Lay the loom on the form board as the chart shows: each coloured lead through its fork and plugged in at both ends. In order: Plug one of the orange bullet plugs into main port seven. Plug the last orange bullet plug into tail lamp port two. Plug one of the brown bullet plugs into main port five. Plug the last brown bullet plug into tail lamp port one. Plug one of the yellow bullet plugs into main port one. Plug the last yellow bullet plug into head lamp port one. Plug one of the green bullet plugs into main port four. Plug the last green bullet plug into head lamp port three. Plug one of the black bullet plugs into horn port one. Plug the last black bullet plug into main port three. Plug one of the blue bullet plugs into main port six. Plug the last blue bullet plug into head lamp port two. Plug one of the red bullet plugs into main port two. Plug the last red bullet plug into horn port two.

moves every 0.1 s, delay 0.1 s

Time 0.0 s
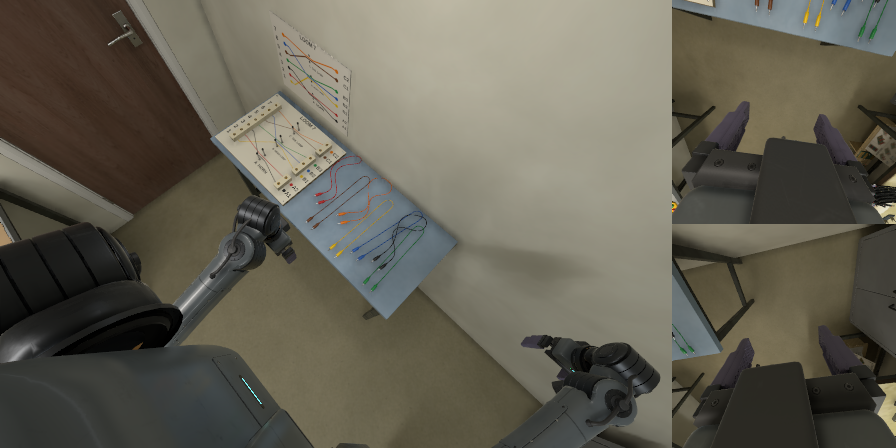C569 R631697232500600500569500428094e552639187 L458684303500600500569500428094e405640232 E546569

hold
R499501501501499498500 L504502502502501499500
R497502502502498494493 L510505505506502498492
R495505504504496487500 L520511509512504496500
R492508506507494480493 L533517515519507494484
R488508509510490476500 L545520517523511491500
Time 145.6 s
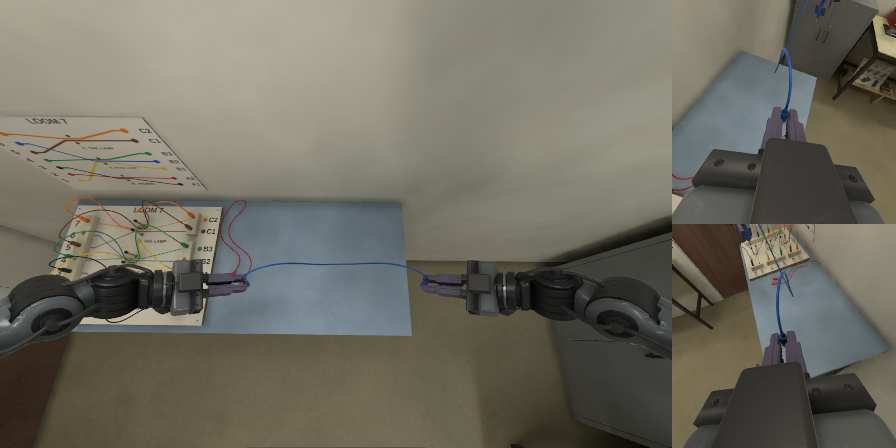C569 R545646271416551516519501598010e643569209 L450646272585551515518499402010e351569210 E500569

R500501500
hold
hold
hold
hold
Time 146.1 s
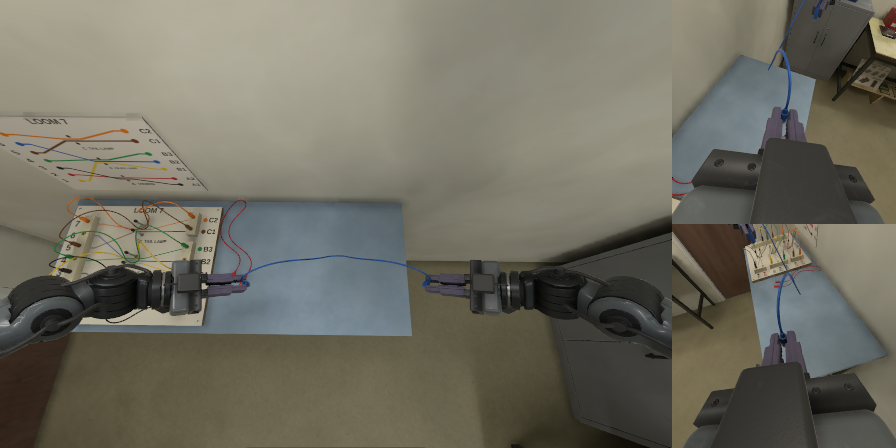C569 R545646271415550516518500598010e643568208 L450646272585550514517500401010e351569210 E500569

B500502500
B500506500
B501512500
B501520499
B502527499
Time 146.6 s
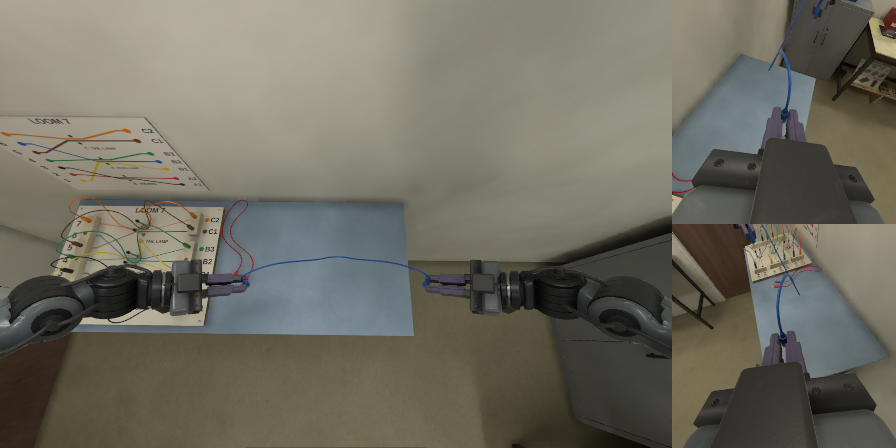C569 R545646271415550515518500598010e643568209 L450646272585550514517500401010e351569210 E500569

B502533499
B502539500
B503545499
B503550499
B503555499
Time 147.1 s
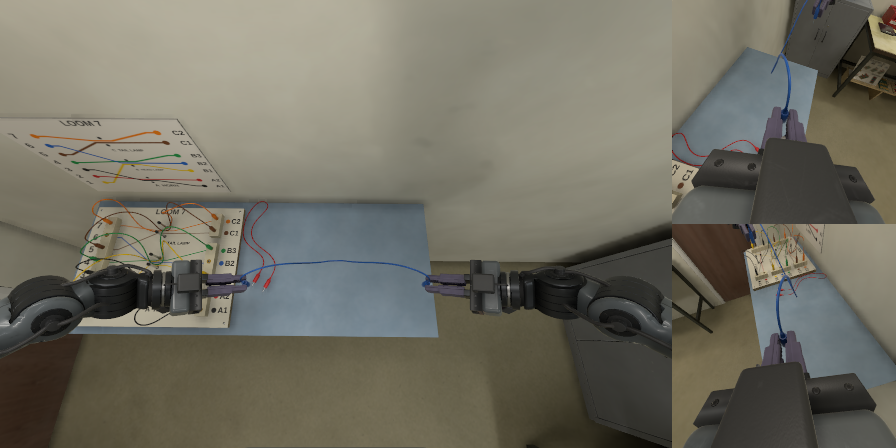C569 R545646271415550515518500598010e643568209 L450646272585550514517500401010e351569210 E500569

B504559499
B504562498
B504565498
B504567499
B504569499
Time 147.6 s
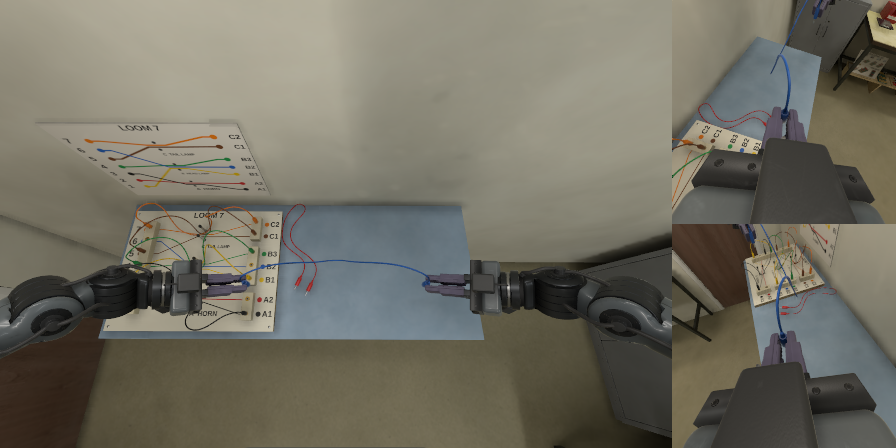C569 R545646271415550516518500598010e640568209 L450646272585550514517500401010e347569210 E500569

B505571499
B505571498
B504570498
B504569499
B504567499
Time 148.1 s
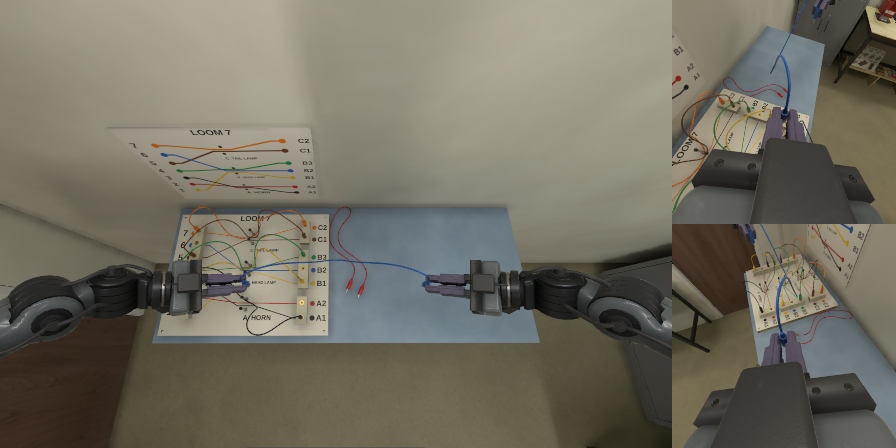C569 R545646271415550516518500598010e643569208 L450646272585550514517500401010e351569210 E500569

B504564498
B504561498
B504558499
B503554499
B503549499
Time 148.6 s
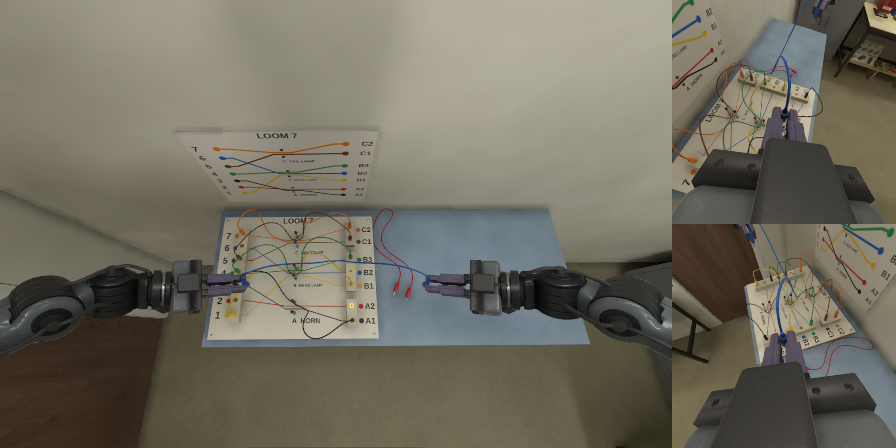C569 R545646271415550516518500598010e640568209 L450646272585550514517500401010e348569210 E500569

B503543499
B502537499
B502531500
B502525500
L501500500 B501518500
